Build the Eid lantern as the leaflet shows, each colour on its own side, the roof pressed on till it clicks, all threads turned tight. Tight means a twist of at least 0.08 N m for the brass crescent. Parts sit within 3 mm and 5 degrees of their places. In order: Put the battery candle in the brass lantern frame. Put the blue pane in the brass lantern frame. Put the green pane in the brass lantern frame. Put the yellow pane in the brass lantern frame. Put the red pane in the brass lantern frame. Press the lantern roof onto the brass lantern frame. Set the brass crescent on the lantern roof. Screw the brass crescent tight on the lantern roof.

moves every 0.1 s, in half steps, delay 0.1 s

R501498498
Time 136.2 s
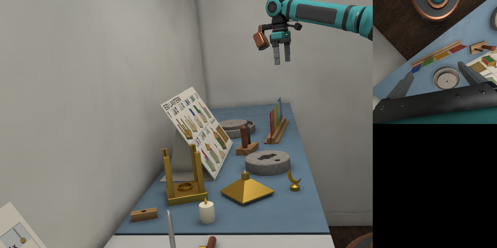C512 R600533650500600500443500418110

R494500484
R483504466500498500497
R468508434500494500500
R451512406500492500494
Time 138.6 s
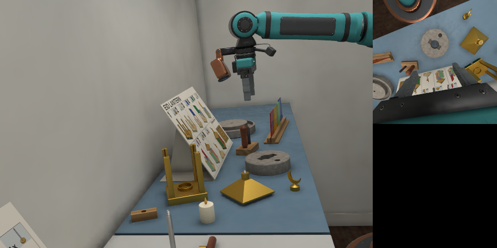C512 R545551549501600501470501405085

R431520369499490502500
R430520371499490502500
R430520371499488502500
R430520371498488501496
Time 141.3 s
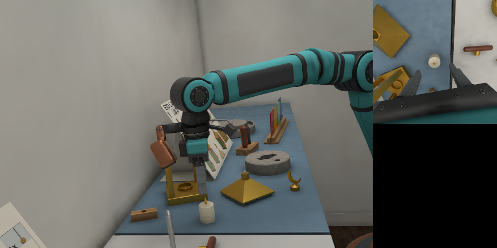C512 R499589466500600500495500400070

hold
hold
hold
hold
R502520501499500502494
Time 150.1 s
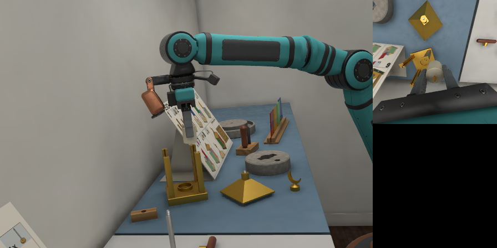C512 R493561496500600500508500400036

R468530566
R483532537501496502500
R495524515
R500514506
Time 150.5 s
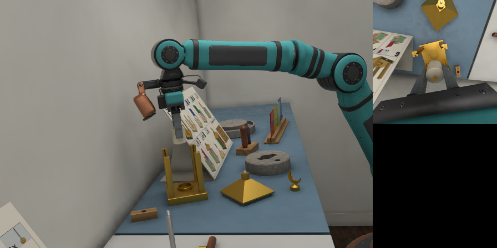C512 R486565509500600500513500401036

hold
hold
hold
hold
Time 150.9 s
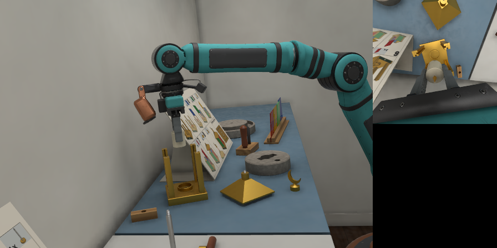C512 R485567509500600500513500401036

R504516501
R504538501
R504570501
R502592501
R504604501
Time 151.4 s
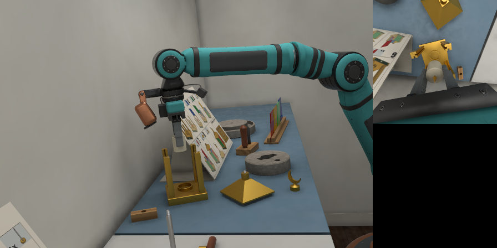C512 R485571509500600500513500401036

R504606501
R504598501
R502586501
R502568501
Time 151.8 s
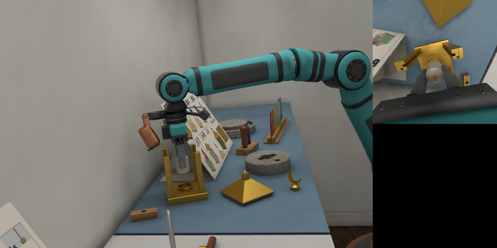C512 R485589509500600500513500401036

R502550501
R504534501
R504522499
R504514499
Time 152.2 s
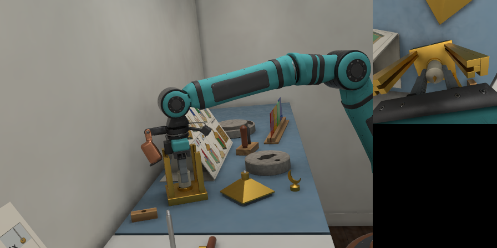C512 R485599509500600500513500401036

hold
R502500501
hold
hold
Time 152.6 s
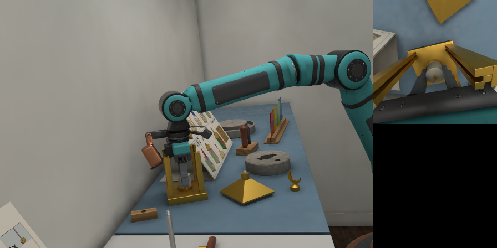C512 R485601509500600500513500401036

R502498501500500500516
hold
hold
hold
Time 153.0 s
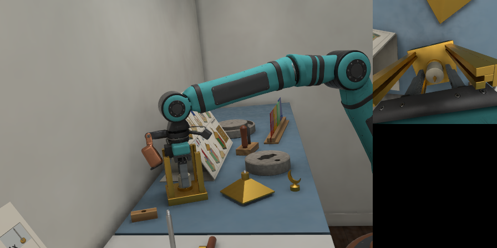C512 R485601509500600500513500401052

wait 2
R502472501
R502444501
R502404501
R504376501
R504356501
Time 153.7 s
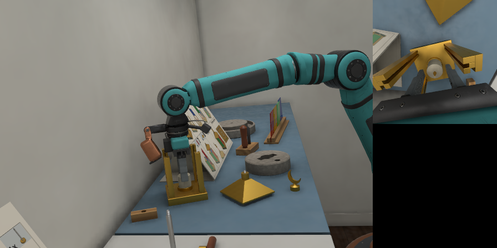C512 R485595509500600500513500401052

R507348504500502500500
R515352519501506502500
R528362540501514504500
R546382568501522511500
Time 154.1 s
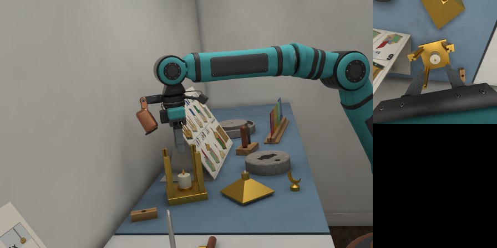C512 R486573510499600500512500401052

R560404591502530513500
R572422607503536518500
R576432617505540518500
R577436619505540518500
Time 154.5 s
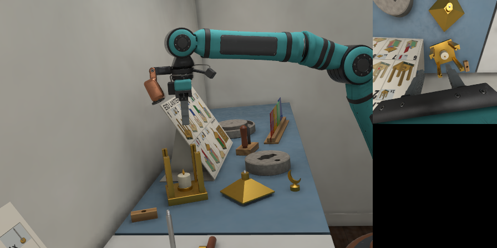C512 R493556522493600501498501400052

R577440619505540518500
R578444622507540519500
R580450624507540517500
R583458627509542517500
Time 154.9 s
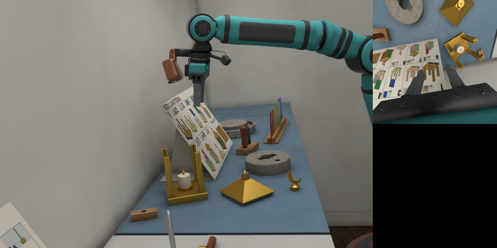C512 R505547541484599506476502403052

R583466627510542516497
R584474630512542516500
R586482632514542515500
R587490635517542513500
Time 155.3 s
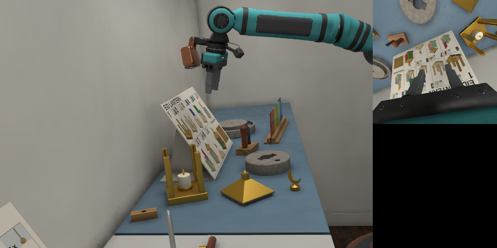C512 R517541561478596515454503411049

R589500633518542510500
R588508633520542510500
R588516633520542508497
R588520633522542509500
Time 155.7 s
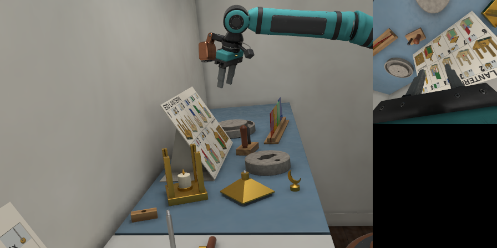C512 R530541582477593528435506424049

R590524631521542506496
R590524631523542507500
R591526629521540506500
R589526629523540507500
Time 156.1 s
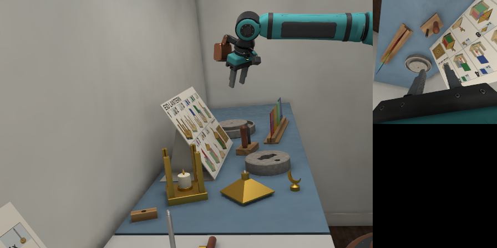C512 R544545603481588543419510442045

R589526629521542506500
R591526629523542507497
R590526631521542506500
R591526629524542505500
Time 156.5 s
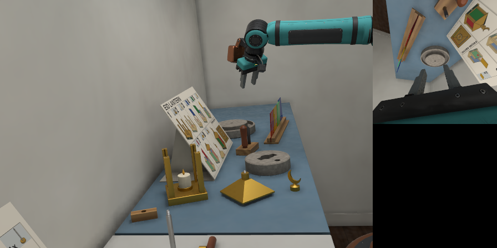C512 R557549623488582555408512463042

R591526629522542504500
R591526628522542504500
R591526628521542506497
R591526628523542507500
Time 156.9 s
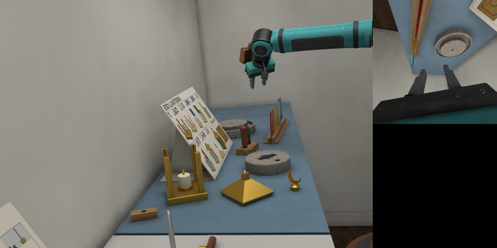C512 R569553641498576565402511483042

R592526626523540507500
R592526626524542505500
R592526626521542506497
R590528625521542506500
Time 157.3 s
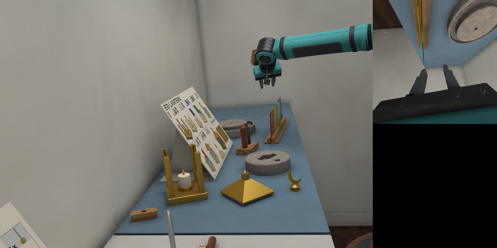C512 R585558664512568572401507509039

R587532622519538506500
R576542608518532503500
R562552592514524502500
R543554567
